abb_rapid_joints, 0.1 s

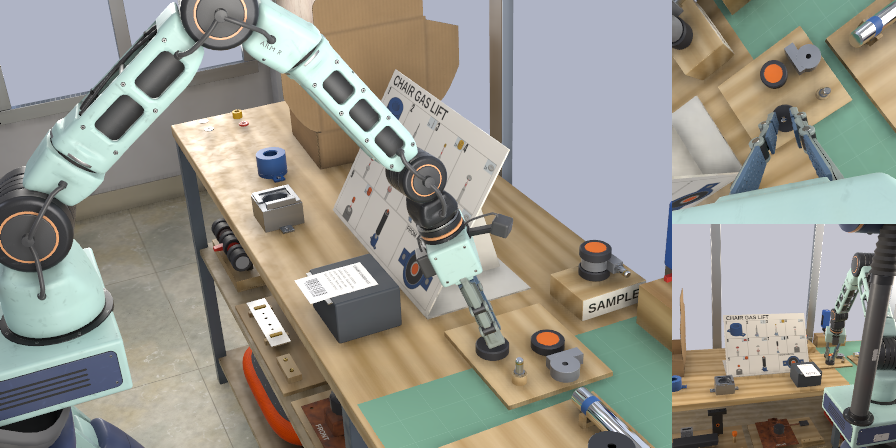R joints 10 43 0 101 -12 16 21, 618 -122 834, 33 -12 -94, -34 -94 0, 23. Torso joints 345. Base. Camera 45 -1158 1668, 28 83 -48, 93 -36 -8
MoveAbsJ [10.0,43.0,-0.1,101.2,-12.0,15.6,21.0], vmax, fine, tool0;
g_MoveTo 23.1;
Set_torso [345.5];
Set_base [0.0,0.0,0.0];

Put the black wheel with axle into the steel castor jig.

g_MoveTo 0.1;
Set_base [-0.1,-0.2,0.0];
